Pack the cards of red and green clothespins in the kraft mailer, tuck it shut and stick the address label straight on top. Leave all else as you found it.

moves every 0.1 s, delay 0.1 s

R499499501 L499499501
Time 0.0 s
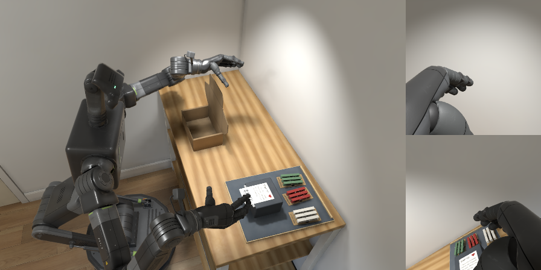C546 R512685371534538586594492467096t515488623i521606624m504606625r487607622l472604602e432736328 L526668502581542460445534424096t515512623i521394624m504394625r487393622l472396602e458707560

R498496501 L498496501
R497491501e492487495 L497491501e504504491
R497483501500500499500e486477492 L496483501500500499500e505503485
R497477500e484469492 L496477500e503498483
R497474501e487466493 L497474501e501492484
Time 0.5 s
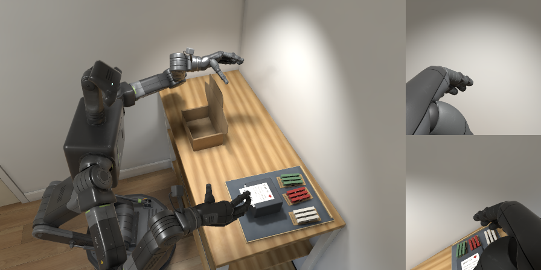C546 R511679371534537586594492467096t515488623i521606624m504606625r487607622l472604602e428728325 L525662502582542460445535424096t515512623i521394624m504394625r487393622l472396602e459707555

R498471501e489464494 L498472501e501489483
R499472501e490465495 L499473502e500487484
R500475501e492470497 L500476501e498486488
R499477501e493472498 L500478501e497486490
R499478501e493473498 L499478501e497486490
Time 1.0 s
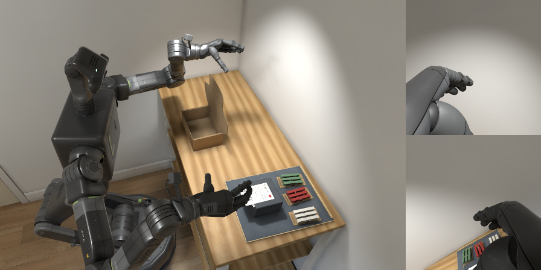C546 R511666371534537586594492467096t515488623i521606624m504606625r487607622l472604602e423711323 L525649502581542460445534424096t515512623i521394624m504394625r487393622l472396602e459700548

R499477501e493472498 L499477501e497485490
R499477501e494473498 L499478501e497485490
R499478502e494474499 L499479502e497486491
R500478502e495473499 L499478502e498486490
R500477501e495473499 L500478501e498485489
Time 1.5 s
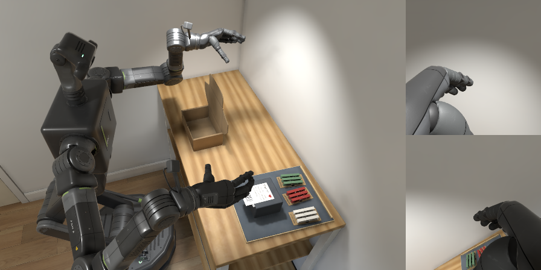C546 R511656371534537586594492467096t515488623i521606624m504606625r487607622l472604602e421700322 L525639502582542460445534424096t515512623i521394624m504394625r487393622l472396602e457694544

R499476501e495472498 L500477501e499484488
R499477501e495473498 L500478501e499485487
R500477501e495472498 L500478501e500486486
R500479501e495473498 L500480501e500488485
R500482501e493474498 L500482501e500490484
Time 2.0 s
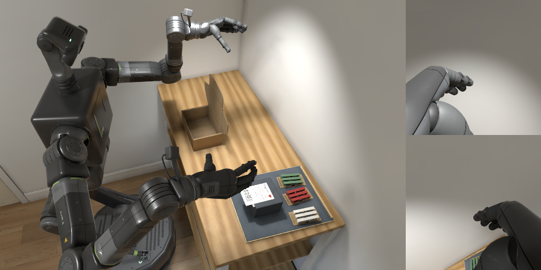C546 R512644371534537586594492467096t515488623i521606624m504606625r487607622l472604602e418683321 L526627502582542460445534424096t515512623i521394624m504394625r487393622l472396602e457685536

R499487501e492479497 L499488502e499495484
Re494487497 L499495501e500501485
R499498502500500501500 Le502503488
R499499502
R499497501500500500500
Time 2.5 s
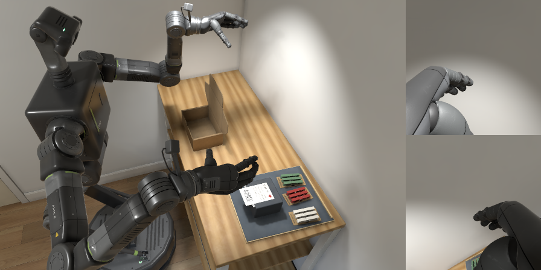C546 R512642371533538586594493467096t515488623i521606624m504606625r487607622l472604602e415678321 L526624502582542460445534424096t515512623i521394624m504394625r487393622l472396602e457685531

R498497501
L498498502
B500499502
B501497511
B501492523
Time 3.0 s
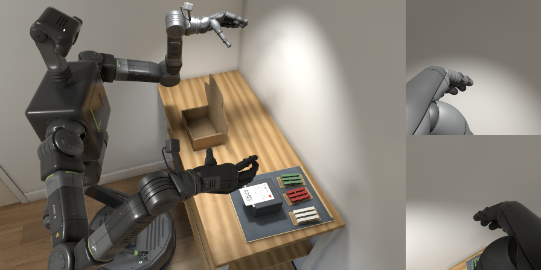C546 R513641372533538587594492468096t515488623i521606624m504606625r487607622l472604602e417678320 L525624503582542461446534423096t515512623i521394624m504394625r487393622l472396602e456685531

L499499500500500501500 B502488537
B503484549
B505481560
L500499501 B505477569
B506476575
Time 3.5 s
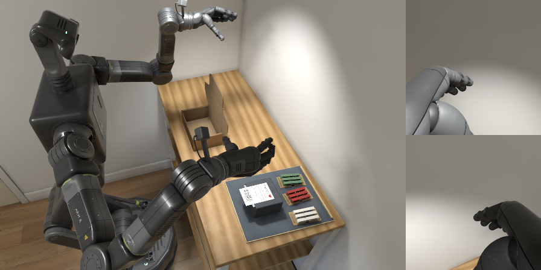C546 R528641389516538591599493485096t515488623i521606624m504606625r487607622l472604602e443678321 L516624520587543477460534415096t515512623i521394624m504394625r487393622l472396602e443684534

B506475579
B507474580
B506474578
B506475576
B505478570
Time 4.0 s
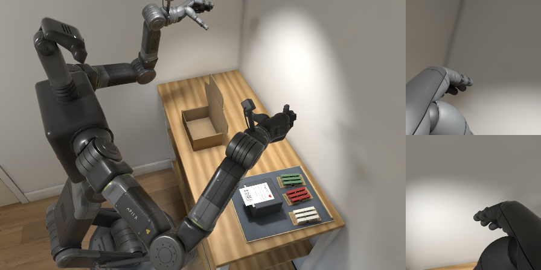C546 R545641419490538592599493513096t515488623i521606624m504606625r487607622l472604602e482678330 L497624541590543502486534407096t515512623i521394624m504394625r487393622l472396602e423684535

B505480563
B504483553
B503487541
B502491529
B501495515
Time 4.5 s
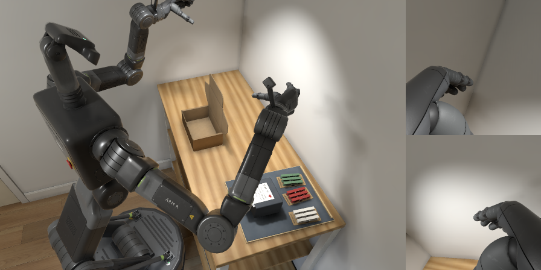C546 R550641440474538589595493531096t515488623i521606624m504606625r487607622l472604602e505678342 L482624553589543518502534406096t515512623i521394624m504394625r487393622l472396602e410685533

hold
hold
hold
hold
hold
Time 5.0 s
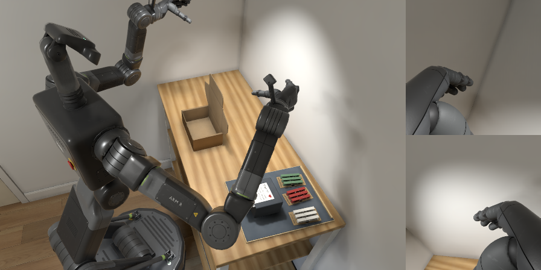C546 R550641441474538589595492531096t515488623i521606624m504606625r487607622l472604602e505677342 L481624553588543518503534406096t515512623i521394624m504394625r487393622l472396602e409684533

hold
Ri499500500m500491500r500498500
Ri497500500m500470494r500475500l501490505
Ri495500500m501448474r501445484l504460505
Ri495500500m502451454r502442458l507438483
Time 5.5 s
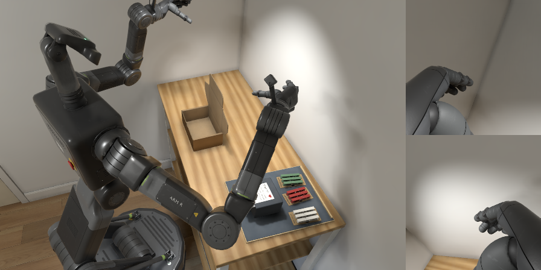C546 R550641441474538589595493531091t515488623i519606624m504583622r487589622l473597606e505678342 L481624553588543518503534406096t515512623i521394624m504394625r487393622l472396602e409684533

Rm502472458r502465448l506450456
Rm501492477r501489468l503478457
Rl500499478
Rm500500498r501500498l500501494
Rr501500498l501500498
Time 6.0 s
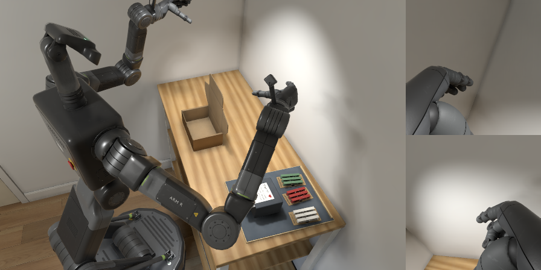C546 R550641441474538589595493531072t515488623i515605624m506544575r490540570l479538563e505678342 L481624553588543518503534406096t515512623i521394624m504394625r487393622l472396602e409684533

Rr500500498l501500498
Rr500500498
Rr500500498l500500498
Rr500500498
Rl500500499
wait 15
R501510500509501509500t500505502i500489502
R504522500517502518500t500511502i500483502
R507531499522502523500t500511501i500485501
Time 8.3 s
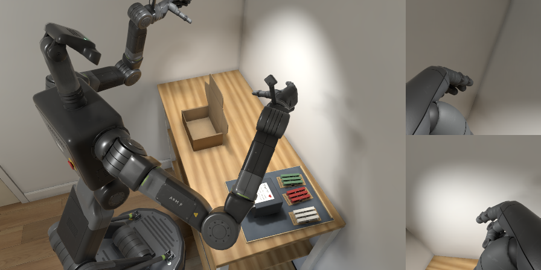C546 R551642441473533590595495531069t515489623i515602625m506544574r490540567l479539560e505679342 L481624553588543518503534406096t515512623i521394624m504394625r487393622l472396602e409684533

R507528498523502522500t500512500i500496500e482550509
R507527499523502523500t500504500e480552514
R505525500523501523500t500509501i501488500m500500499r500501498l500501499
R504523500522501522500t500501500i500499500m500499500r500501499l500501500
R503524500523500523500t500502499i500501499
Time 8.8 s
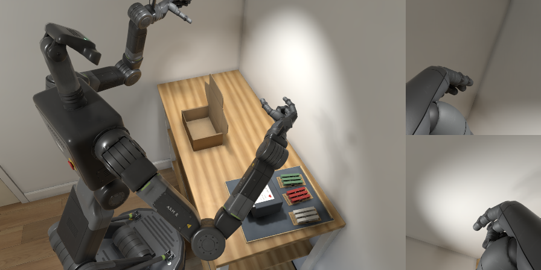C546 R555656441473479594592523532043t515506625i515583626m506544574r490540566l479539559e493707347 L482624553588543518503534406096t515512623i521394624m504394625r487393622l472396602e409684533

R503523500523500523500m500500501r500500501
R503523501522500523500t500508500i501489500m500500499r500500499l500500499
R503523501521501524500t499500500i500500501m500501500r500499500l500499500 L498499500
R503523501521501524500t500499500i500503500
R502524501520502525500r500500501
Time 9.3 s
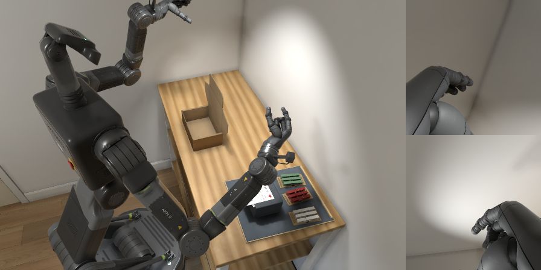C546 R558665440489441580581541542038t515510625i516581626m506543574r490540565l479539559e483721356 L481624553588543518503534406096t515512623i521394624m504394625r487393622l472396602e409684533

R502523501519502525500
R502523501519502525500t500499500
R502523501519503526500
R502524501518503526500
R502522501517503526500
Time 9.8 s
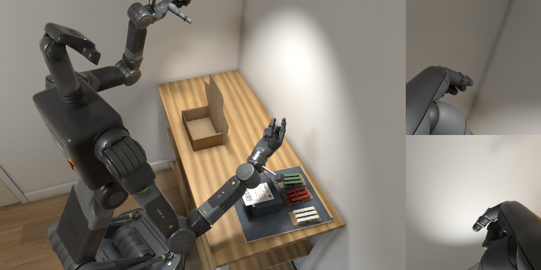C546 R561677439523419554561555557044t515506624i515587625m506544574r490540566l479539560e472730361 L481624553588543519503534406096t515512623i521394624m504394625r487393622l472396602e409684533

R503522501517503527500e526464454
R503522499516503527500
R504525498515504528500
R504525499515505528500
R504523501514505529500
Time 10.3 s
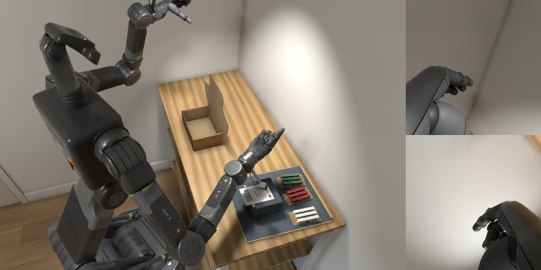C546 R565690438563427527537559572045t515506624i515587625m506544574r490540566l479539560e480717346 L481624553588543518503534406096t515512623i521394624m504394625r487393622l472396602e409684533

R505523500513505529500
R505522499513504529500
R506522499513504529500
R506521499512505530500
R506521499511504530500
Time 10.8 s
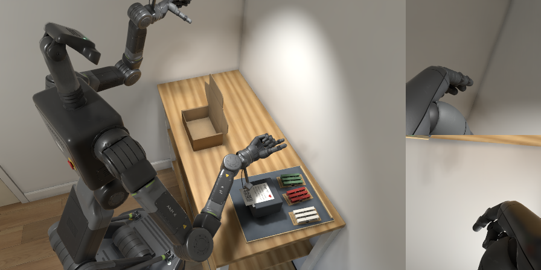C546 R569704437593463507515553584045t515506624i515587625m506544574r490540566l479539560e486713346 L481624553588543519503534406096t515512623i521394624m504394625r487393622l472396602e409684533

R507521499511504530500
R507521498511504530500
R508521498511504530500
R508520498511503530500
R509520497511503531500
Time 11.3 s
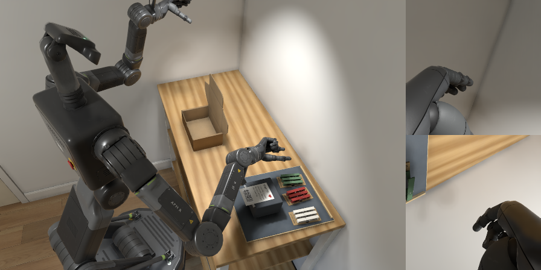C546 R574719436598519496497536593045t515506624i515587625m506544574r490540566l479539560e494705347 L481624553588543519503534406096t515512623i521394624m504394625r487393622l472396602e409684533

R509520497511503531500
R510520497511503530500e512489506
R510521497511502530500e511493509
R510520497510502529500
R509519497509501527500
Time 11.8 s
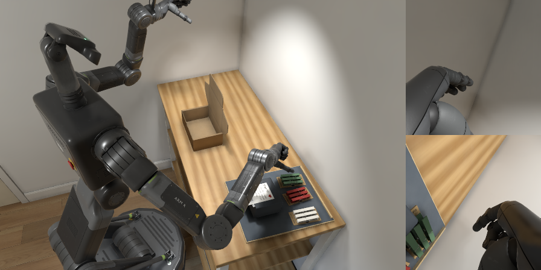C546 R579732434575566500488512599045t515506624i515587625m506544574r490540566l479539560e501699351 L481624553588543519503534406096t515512623i521394624m504394625r487393622l472396602e410684533

R506515498507501522500
R503509499505500515500
R501503500
R499500500501500502500
hold
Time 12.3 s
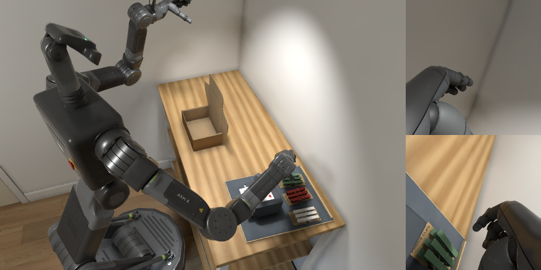C546 R581738433554584507488500599045t515506624i515587625m506544574r490540566l479539560e503699355 L481624553588543518503534406096t515512623i521394624m504394625r487393622l472396602e409684533

hold
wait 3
R498498500
R498497500
hold
hold
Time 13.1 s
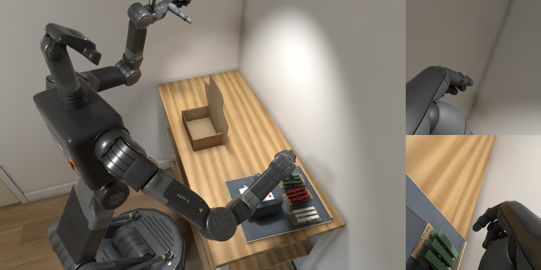C546 R581738433554584507488500599045t515506624i515587625m506544574r490540566l479539560e503699355 L481624553588543518503534406096t515512623i521394624m504394625r487393622l472396602e409684533

hold
R503511499t500502500i500497500
R507523499t500503500i500496500r500500499
R509529500t500509500i500490500m500500498r500500498l500501498
R508525500t500501500i500498500m500499500r499500500l500501500
R506520500i500503500r500500501
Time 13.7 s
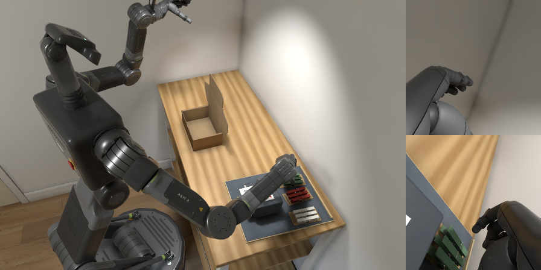C546 R584746433554584507488500599038t515510624i515582625m506544574r490540565l478539559e503702359 L481624553588543519503534406096t515512623i521394624m504394625r487393622l472396602e409684533

R504514500t500501500i500497500m500500501
R502508501t500504500
R501504501
Rt500505500i500495500
Ri500495500
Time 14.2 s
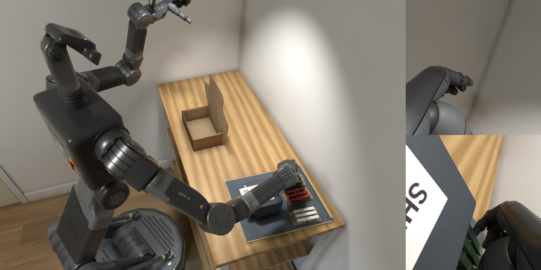C546 R586754433554584507488500599032t515513624i515577625m506544574r490540566l478540560e503705363 L481624553588543518503534406096t515512623i521394624m504394625r487393622l472396602e409684533

Rt500499500i500499500
Rt500505499i500495499m500500499r500500499l501500499
Rt501513498i501488498m500500497r500500497l501500498
R496494500t501518497i502484497l501500497
R492484500m500500497r500500497
R484476504t501518497i502482496m500500497r500500497l500500498
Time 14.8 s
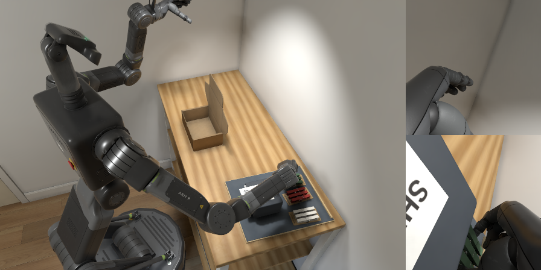C546 R586753433554584507488500599028t515516624i516574625m506544572r490540564l479540558e502705363 L481624553588543518503534406096t515512623i521394624m504394625r487393622l472396602e409684533

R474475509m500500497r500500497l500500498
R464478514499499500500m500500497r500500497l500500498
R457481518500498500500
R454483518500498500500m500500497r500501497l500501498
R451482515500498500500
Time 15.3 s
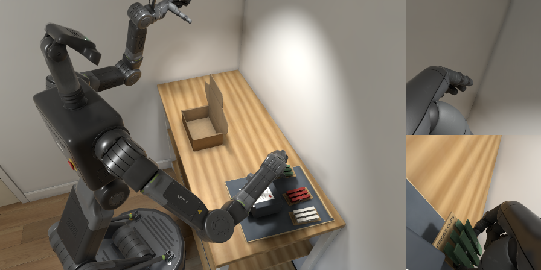C546 R573743439554584507487500599028t515516624i516574625m506544567r491540560l479540554e501702354 L481624553588543518503534406096t515512623i521394624m504394625r487393622l472396602e409684533

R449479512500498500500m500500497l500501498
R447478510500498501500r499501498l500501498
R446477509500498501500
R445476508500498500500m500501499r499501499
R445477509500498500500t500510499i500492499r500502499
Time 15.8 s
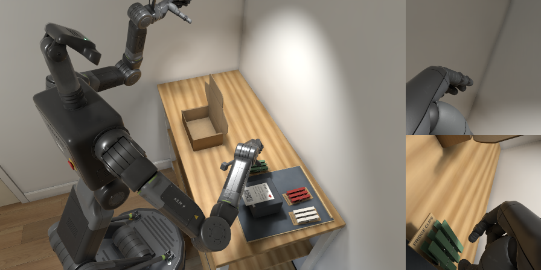C546 R545732446554584509483500599005t516531622i517558622m506544564r490541556l478542551e497700346 L481624553588543518503534406096t515512623i521394624m504394625r487393622l472396602e409684533

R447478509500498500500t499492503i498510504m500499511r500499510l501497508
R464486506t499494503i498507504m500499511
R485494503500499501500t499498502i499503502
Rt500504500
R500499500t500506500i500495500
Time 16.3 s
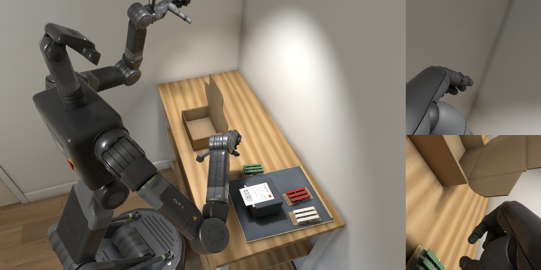C546 R527725449554584511481500598009t515529624i516563625m506543573r490540566l479539559e497701346 L481624553588543518503534406096t515512623i521394624m504394625r487393622l472396602e410684533

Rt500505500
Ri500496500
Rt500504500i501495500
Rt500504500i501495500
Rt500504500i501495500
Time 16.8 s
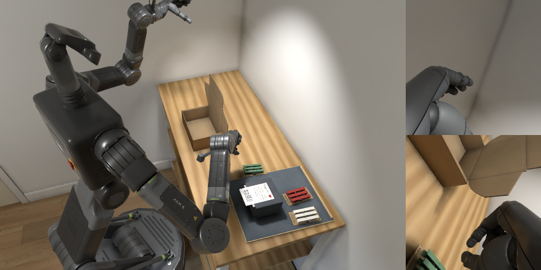C546 R528725449553584511481500598000t516537624i516556626m506544574r490540566l479539559e497701346 L481624553588543518503534406096t515512623i521394624m504394625r487393622l472396602e410684533

R501501500t499497500i499502500
R511511502496502498500t499490500i498511500
R522523504492504497500t500485500i499517500
R528528505490504497500t500483500i499519500
R527527504490504497500t500482500i499519500
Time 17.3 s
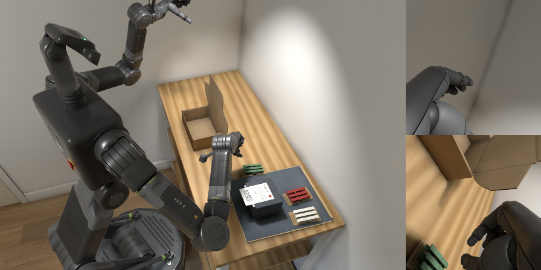C546 R532730449555583505483505598009t515530624i515563626m506544574r490540566l479539559e498703350 L481624553588543519503534406096t515512623i521394624m504394625r487393622l472396602e410684533

R521520503493503497500t500482500i500518500
R513513502495502498500
R505505500
hold
R499499500
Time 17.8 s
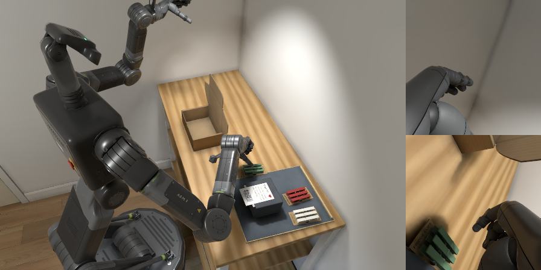C546 R542740450557582492488517598043t515507624i515587626m506544574r490540566l479539559e499706357 L481624553588543519503534406096t515512623i521394624m504394625r487393622l472396602e410684533

R499499500
hold
hold
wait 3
R503511499t500502500
R508524498t500507500i500495500m500500499r500500499l500501500
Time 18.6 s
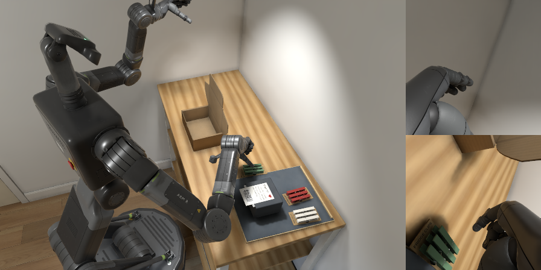C546 R542740450558581493488517598044t515506624i515587626m506544574r490540566l479539559e499707357 L481624553588543518503534406096t515512623i521394624m504394625r487393622l472396602e410684533

R510530498t500502500i500499500m500500501r500499500
R509525499t500503500i500497500m500500501r500499500
R506519499t500498500i499500500r500500501
R504515499t500501500i500498500
R502510499t500504500i500496500
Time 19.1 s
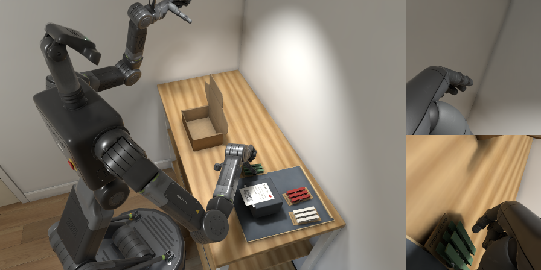C546 R547753449557582493488517598039t515510624i515584626m506544575r490540566l479539559e497710358 L481624553588543518503534406096t515512623i521394624m504394625r487393622l472396602e410684533

R502505500t500504500
Rt500504500i500496500
Rt500504500i500495500
Ri500495500
Rt500504500i500494500
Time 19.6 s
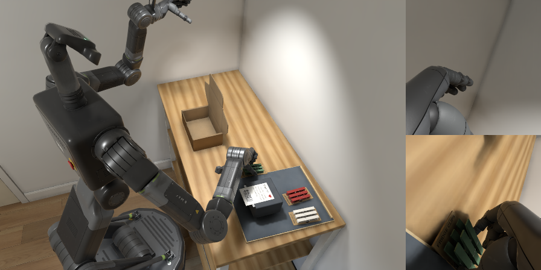C546 R548755449557582493488517598031t515515624i515578626m506544575r490540567l479539559e496710358 L481624553588543518503534406096t515512623i521394624m504394625r487393622l472396602e410684533

Rt500503499i500496499m500500499r500500499
R496494500t501509498i501490498m500500497r500500497l500500498
R492485501t501516497i501485497
R485477506t501517497i502484497m500500497r500500497l501500497
R477473512501499500500t501518497i502483496m500500497r500500497
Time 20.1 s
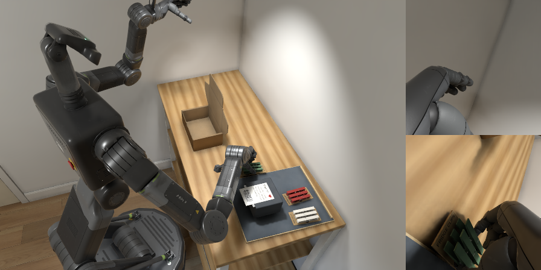C546 R546752449558581493488517598028t515517624i515575625m506544572r490540564l478540557e497709357 L481624553588543518503534406096t515512623i521394624m504394625r487393622l472396602e410684533

R467474517502498501500m500500497r500500497l501501498
R459476518503497501500m500500497r500500497l500500498
R453476517504497501500i502483497m500500497r500500497l500500498
R452476513504497501500
R452476512503496502500m500500497r500501497l500501498
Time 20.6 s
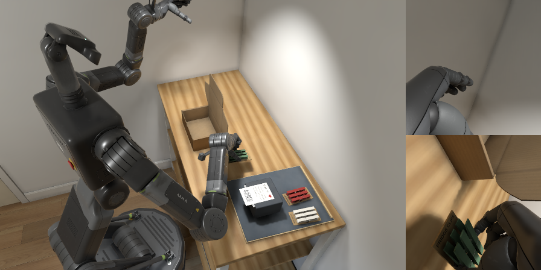C546 R528740458557582499484512598027t515517624i516575625m506544567r490540559l479540554e497711360 L481624553588543518503534406096t515512623i521394624m504394625r487393622l472396602e410684533

R453476513503496502500
R455479517503497501500m500500497l500501498
R458482523503497501500
R463487530503497501500m500501498r500501499l500501499
R468491536503497501500
